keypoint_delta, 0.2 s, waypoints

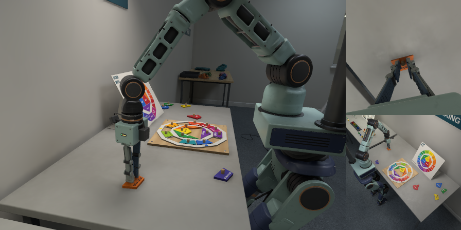R -113 395 626, -1 100 0, 35 0 94, 22. Base. Camera 427, 1 29 96, 100 -4 0

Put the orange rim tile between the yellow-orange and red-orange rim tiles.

R500500500508500521493500480 B500500500
